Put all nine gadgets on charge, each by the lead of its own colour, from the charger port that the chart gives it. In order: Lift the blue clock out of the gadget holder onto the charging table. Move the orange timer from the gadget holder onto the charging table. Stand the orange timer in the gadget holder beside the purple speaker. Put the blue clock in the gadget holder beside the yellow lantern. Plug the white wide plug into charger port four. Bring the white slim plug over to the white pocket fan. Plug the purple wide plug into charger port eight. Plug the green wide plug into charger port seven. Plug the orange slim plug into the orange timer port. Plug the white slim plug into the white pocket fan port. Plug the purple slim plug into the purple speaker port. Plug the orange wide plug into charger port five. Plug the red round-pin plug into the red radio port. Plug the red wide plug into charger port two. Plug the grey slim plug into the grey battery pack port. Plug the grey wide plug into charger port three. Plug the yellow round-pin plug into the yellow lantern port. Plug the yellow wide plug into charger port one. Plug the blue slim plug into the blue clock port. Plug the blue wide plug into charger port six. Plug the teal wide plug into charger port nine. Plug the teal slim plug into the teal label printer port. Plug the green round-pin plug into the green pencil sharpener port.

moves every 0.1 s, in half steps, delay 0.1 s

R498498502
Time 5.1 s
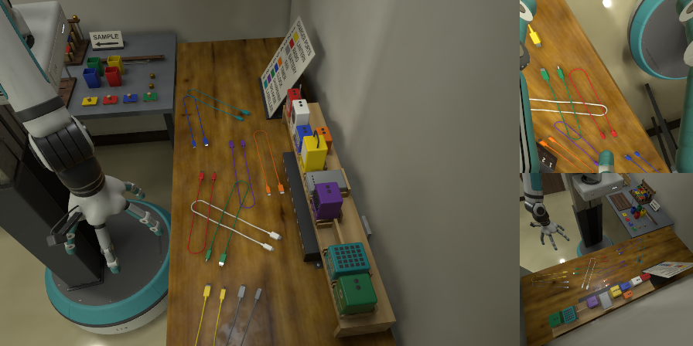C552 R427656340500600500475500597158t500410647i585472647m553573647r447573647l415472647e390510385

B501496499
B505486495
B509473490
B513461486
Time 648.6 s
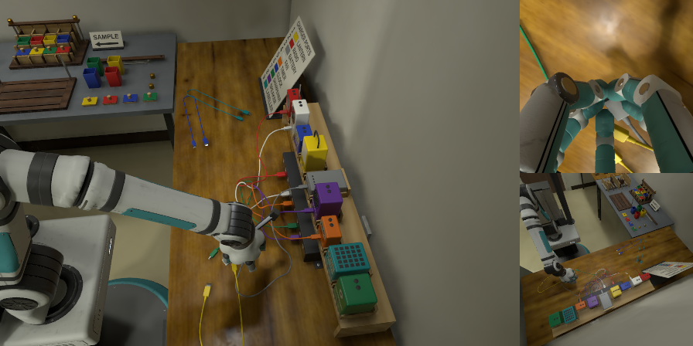C552 R494703351509595529473530409021t500490645i510499646m514517646r485518646l490498646e400592325

R494460484520500495500
R494462484520500495500
R496462484520500493500
R496462484520500495500
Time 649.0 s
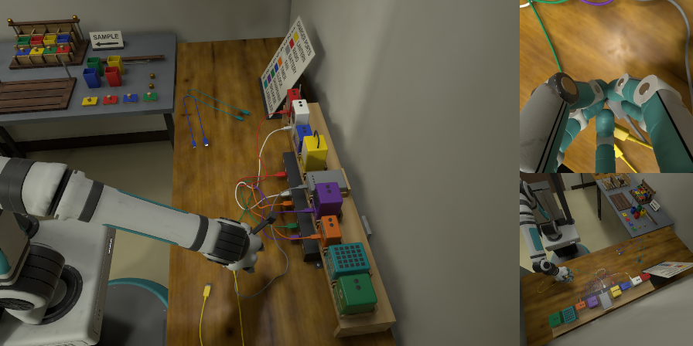C552 R493695348513589543475545414018t500491645i510499646m512517645r487517645l490499646e395591322

R496464484518500494500
R498476490512500496500t500498501i501499501m502501502r499502502l500499501
Rt500501501i498500501m500499502r501499502l503500501
Rt500502501i497500501m499498501l504500501
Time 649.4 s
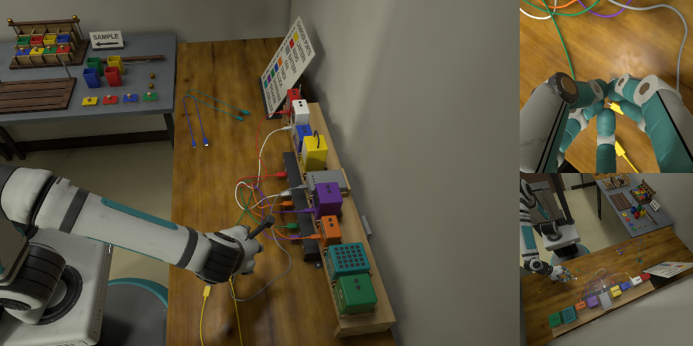C552 R493689347515585551476553419019t500490646i511499647m513517647r487517647l489498648e392590321

R498500498t500503500i495500500m497496500r503496500l507501501
Rt500505500i493501502m497496500r503496500l507501501
Rt500505499m497496500r503496500
R496506498496500504500t500495499i502498498l497497497
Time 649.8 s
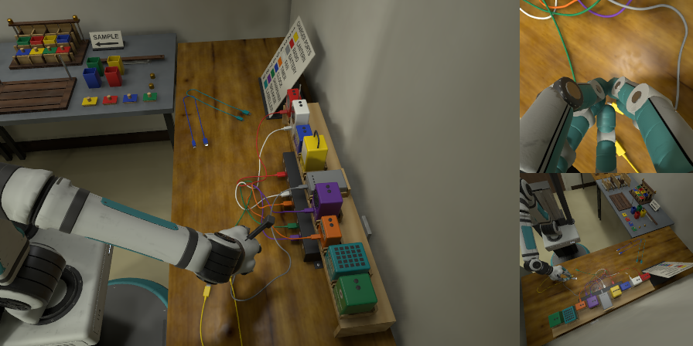C552 R493690346515585551476553419013t500491648i509499651m510513647r490514647l491499651e393590321

R492518498486500510500t500491498i511495498m501501499r500501499l489495497
R490528502472498515500t500488499i514494498m503504500r497504500l487494497
R486536502458498519500t500489500i513495498m506507500r495507500l487495498
R486540502450498517500t500489500i511495498m507509500r493509500l488495499
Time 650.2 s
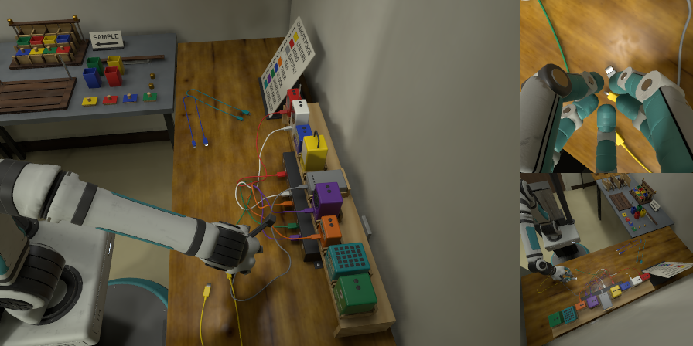C552 R490697346504596528472528408028t500477647i521494648m513517647r487518647l480494647e396591323

R486538502446498513500t500489500i511496499m507510500r493509500l489496500
R486536502452498507500t500490500i510496500m506509500r494509500l490496500
R486532502462498503500i507498500r496506500l493498500
R490522500476498501500
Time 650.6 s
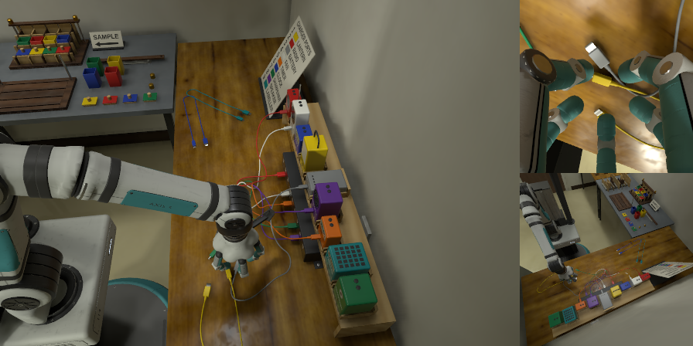C552 R487705346499600498472498404049t500467647i531490647m519526646r481526646l470490647e401592328

R494508498490498502500
hold
R498498498500500500500
hold
hold
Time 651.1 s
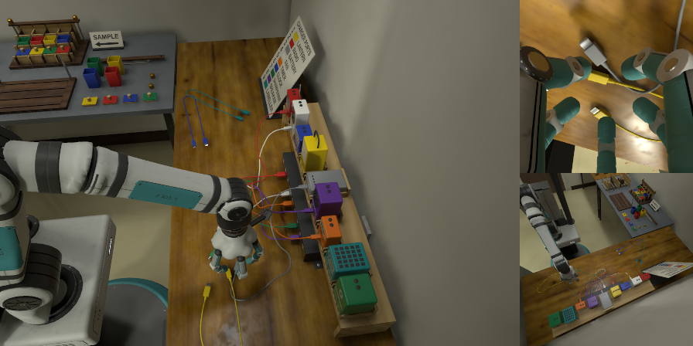C552 R487706346498600493473493404052t500466647i532490647m520527647r480527646l468490647e402593329

R500516504500494500500t500501500i499500500m500499500r500499500l501500500
R500534510500490500500
R500542512500488500500
R500540510500488498500
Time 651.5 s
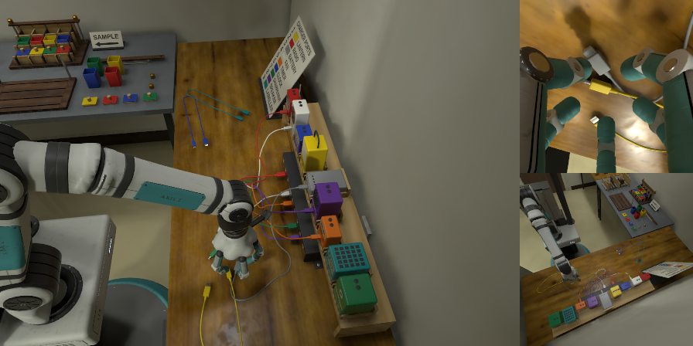C552 R487712348498600493479493403050t500467647i531490647m520527647r480527646l469490647e406594330

R500534506
R500528502
R500520498502500500500
R498514498
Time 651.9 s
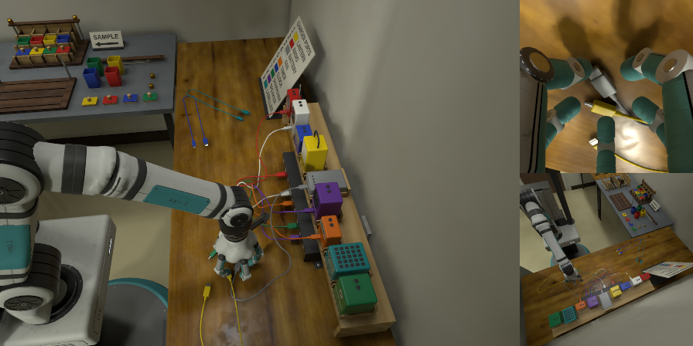C552 R488719349499600493482493402050t500467647i531490647m520526647r480527646l469490647e409595331

R498512498
R498510498
R498512498
R500514500r500501502
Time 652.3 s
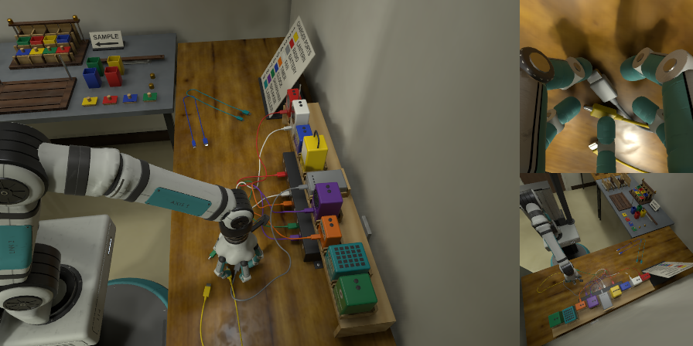C552 R487720348498600493482492402049t500467647i531490647m520526647r481526644l469490647e410596331

R500514500r499501503
hold
Rr499502504
hold
Rt500502500i498501500m499499500r498503503l502501500
Rt500506500i495502500m497496500r501499502l505502500
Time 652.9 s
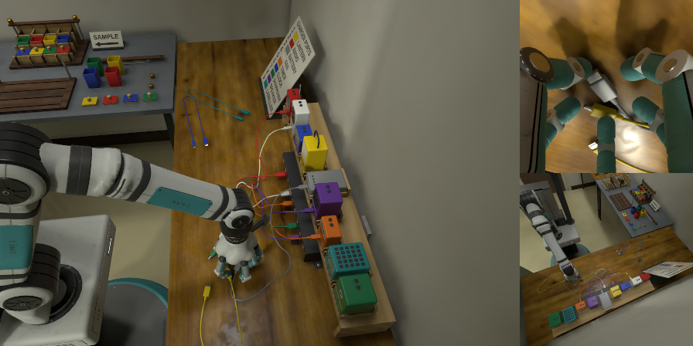C552 R487720348498600492482492402049t500467647i531490647m520526647r481526645l469490647e411596332

hold
Rt500506500i495502500m497496500l505502500
Rt500499500i495502500m497496500l505502500
Ri495502500m497496500l505502500
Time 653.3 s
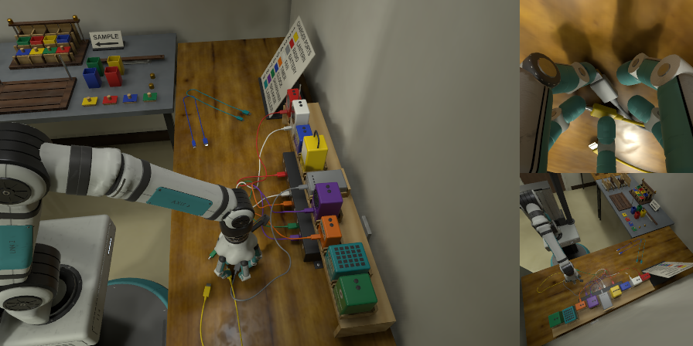C552 R487720348498600492482492402042t500472647i525492647m516522647r481526645l475492647e411596332

Ri495501500m497496500l505502500
Ri495501500m497496500r498503502l506501500
Ri495501500m497496500l506501500
Ri495502500m497496500l506502500
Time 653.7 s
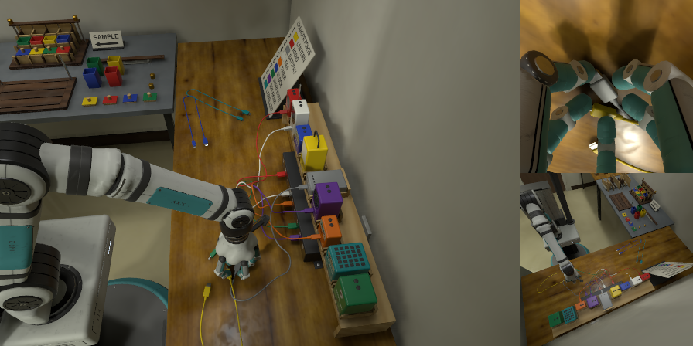C552 R487720348498600492482492402040t500470647i520493647m513517647r481526644l481494647e411596332

Ri494502500m496496500r497503503l506502500
Ri494502500m496496500r497504503l506502500
Ri494502500m496495500l506502500
Ri494502499m500499499l502501499
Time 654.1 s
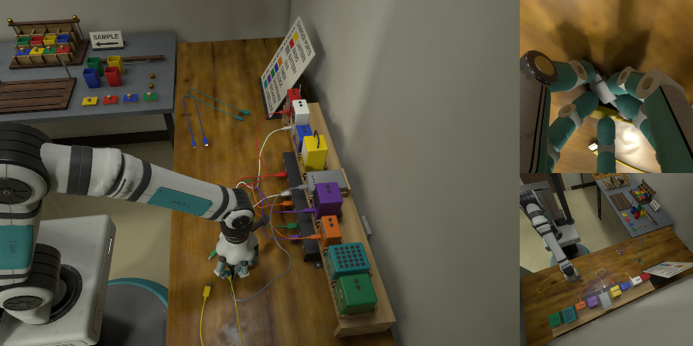C552 R487720349498600492482492402038t500470647i514495648m510514648r480527644l486495648e411596332

Rt500503499i496501498m497496498r499502502l505502497
Rt500504499i495501497m497495497r500500502l507502496
Rr500500501
Rt500502499i496501497
hold
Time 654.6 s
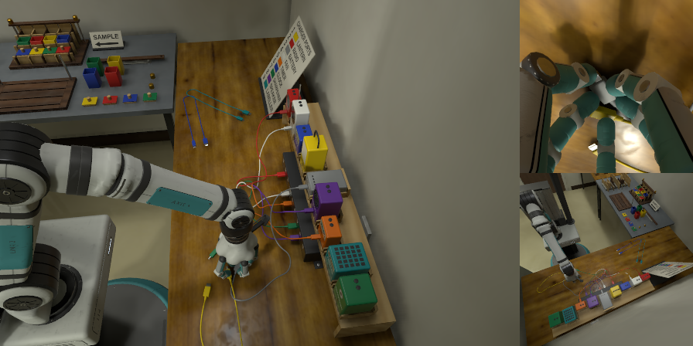C552 R487720348498600493482492402035t500473646i513496646m510513647r480527644l486496648e411596332

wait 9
R498508498504500498500t500502499i494502497m495494496r501499501l508502495
R498506498506500498500t500503499
R500506502508500496500l508502496
R500504506508500496500
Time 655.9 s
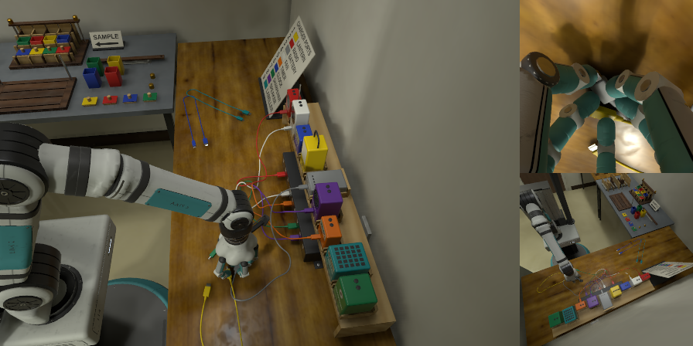C552 R488720349499600495482495402032t500475645i510497645m509511646r480527644l487497646e410596331

R500506512506500498500
R502508518
R501508522l506501497
R501508524
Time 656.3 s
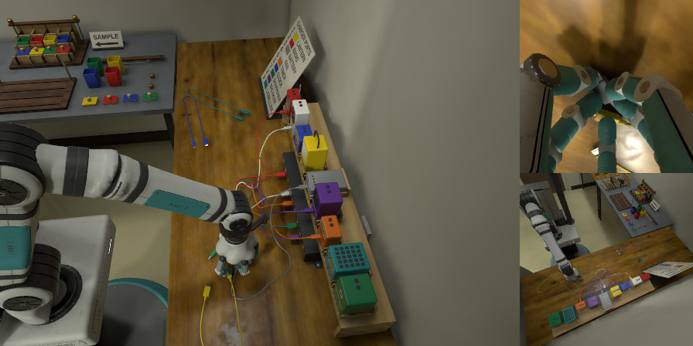C552 R488720351499600497482497402031t500476645i510498645m509512646r482527644l488497646e410596332

R503506524r499499501
R503506524
R501506524
R501506524
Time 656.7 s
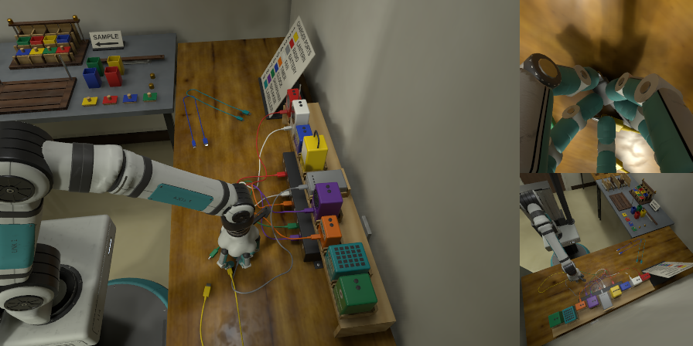C552 R489720357500600497482497402031t500476645i510498645m508513646r482525645l488498646e411596333

R502506518
R502506512
R500506508
hold
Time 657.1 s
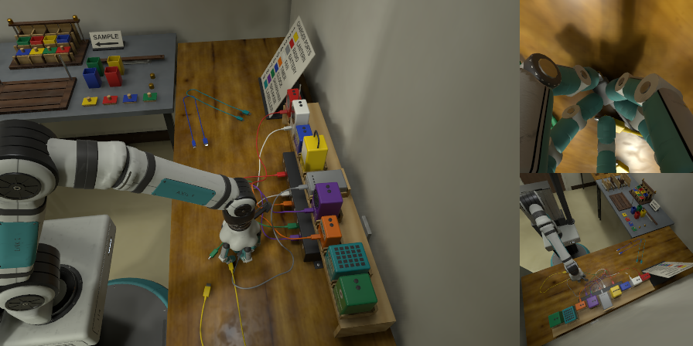C552 R490720359500600497482497402031t500476645i510499645m509513646r482525645l488498646e412597334

hold
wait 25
R498502498t500505497i489502493m492488492r505493497l514502492
R498496498t500513493i479505485m486479484r511484491l524505484
R498494498t500518490i472508477m481473476r515479486l531508476
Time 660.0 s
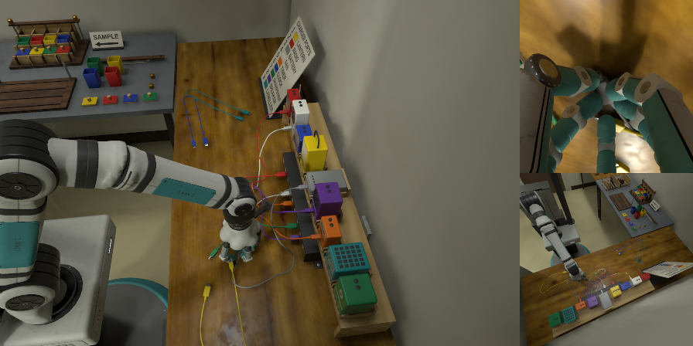C552 R490719360500600498482498402021t500482642i510498645m507511646r486519642l488497646e412597334

R498492498t500512493m483475477r511485490
R498490498t500503499i477506482m488479482r503496498l530512476
R498488498t500489509i514495504m509509503r497509511l492500498
R498484494i515495504m509508503l491500497
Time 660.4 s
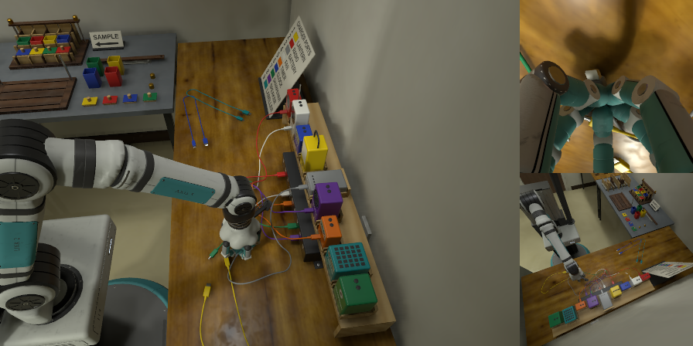C552 R490718360500600498482498402007t500488640i508499643m503510644r491508637l487494647e411596334

R496482492t500491507i514495503m508507503l489500498
R496482490l493499501
R496486490i503499501l499499502
R496492492i500499500
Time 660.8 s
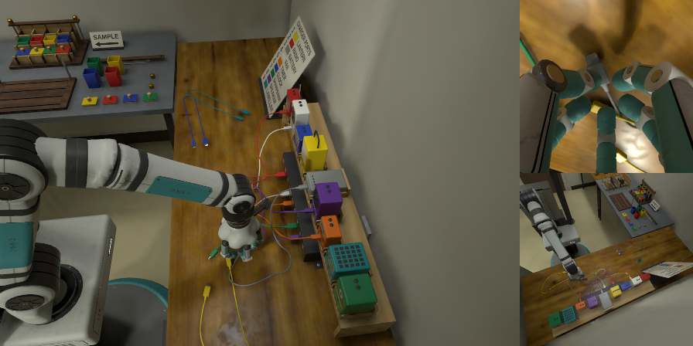C552 R489714358500600498482498402025t500479647i521494647m511517646r488517646l478493647e408595333

R498496496
Ri499500500m501500500
Rl501500500
R498500500500502500500t500499500i501500500m502502500r499502500l499500500
R498502502502510500500
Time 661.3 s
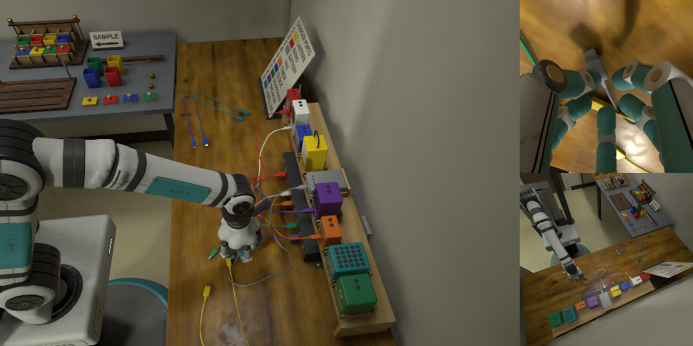C552 R489714358500600498482498402025t500479647i520493647m512517646r488517646l479493647e408595333

R498504504502518500500r499501500
R498506504502522500500t500499500
R498506506502524498500
R498506506502524498500
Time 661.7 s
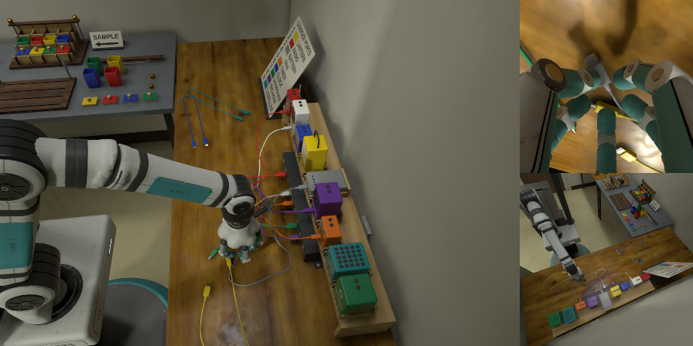C552 R489716359499600499469499405029t500478647i521493646m513518646r487518646l478493647e409596333

R498506506502520500500
R500510502500512500500
R500512500
R498512498
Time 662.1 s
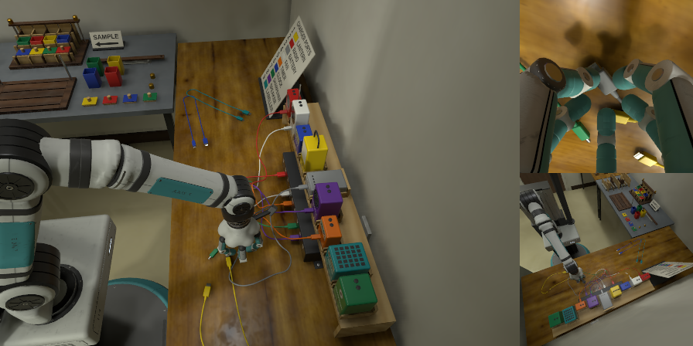C552 R489718360500600500457499410029t500477647i521493646m513518646r487518646l478493647e411596334

R498510498
R498508498
R498508498
R498510496
